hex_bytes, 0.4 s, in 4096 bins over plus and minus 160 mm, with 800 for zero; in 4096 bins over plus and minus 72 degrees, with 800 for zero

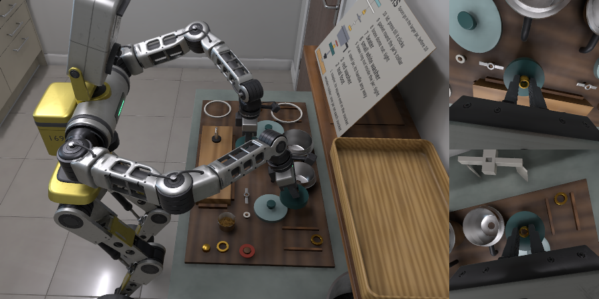R 213 928 774, 39 92 -1, -3 0 -100, 20. L 85 946 1005, 0 100 0, -3 0 -100, 20. Base. Camera 1880, 0 70 71, 100 -1 0

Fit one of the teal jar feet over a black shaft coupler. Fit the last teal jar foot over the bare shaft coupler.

488683467800800800FF05D771A587800800800FFF800800800
